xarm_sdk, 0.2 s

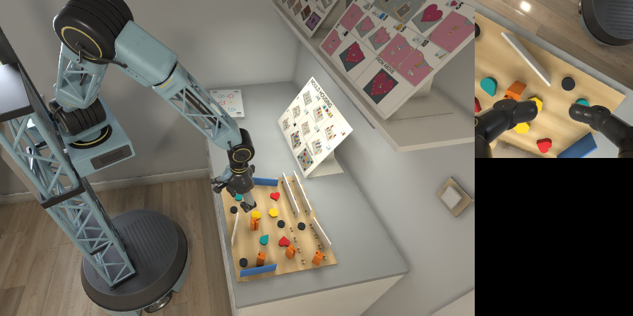R 412 -472 115, 0 0 -100, -3 100 0, 38, tips 0 -32 158, 30 124 157, 0 29 160, -30 124 157. Camera 50 -967 966, 41 57 -71, 82 -57 1
arm.set_servo_cartesian([412.0, -472.0, 115.3, -179.9, 0.0, -178.5])
arm.set_gripper_position(212)
arm.move_thumb(0.0, -32.3, 157.5)
arm.move_index(30.3, 124.2, 157.1)
arm.move_middle(0.0, 29.0, 159.8)
arm.move_ring(-30.3, 124.2, 157.1)

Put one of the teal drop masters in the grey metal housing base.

arm.set_servo_cartesian([425.2, -453.8, 111.2, -179.9, 0.0, -178.2])
arm.set_gripper_position(221)
arm.move_thumb(0.0, -32.4, 157.1)
arm.move_index(30.3, 124.8, 156.5)
arm.move_middle(0.0, 31.1, 160.1)
arm.move_ring(-30.3, 124.8, 156.5)
